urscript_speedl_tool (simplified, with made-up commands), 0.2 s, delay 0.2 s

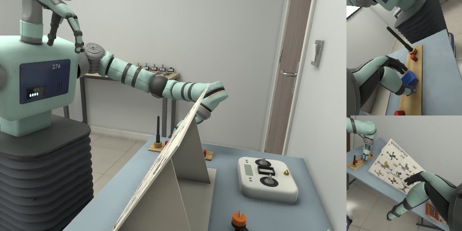R -259 45 638, -7 100 4, 89 8 -45, 81, tips 13 -10 103, 18 89 104, 3 90 105. L 49 373 801, 0 100 0, 91 0 40, 45, tips 13 -11 105, 20 -68 105, 5 -69 105. Base. Camera 402, 1 32 95, 100 -4 0

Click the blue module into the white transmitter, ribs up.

right: speedl(in_tool([0.000, 0.000, 0.000, 0.00, 0.00, 0.00]), a=5)
right: rq_move(0)
right: set_thumb([0.000, 0.000, 0.000])
right: set_index([0.000, 0.000, 0.000])
right: set_middle([0.000, 0.000, 0.000])
left: speedl(in_tool([0.000, 0.000, 0.000, 0.00, 0.00, 0.00]), a=5)
left: rq_move(158)
left: set_thumb([0.000, -0.012, 0.000])
left: set_index([0.000, 0.015, 0.000])
left: set_middle([0.000, 0.015, 0.000])
set_base([0.000, 0.000, 0.00])
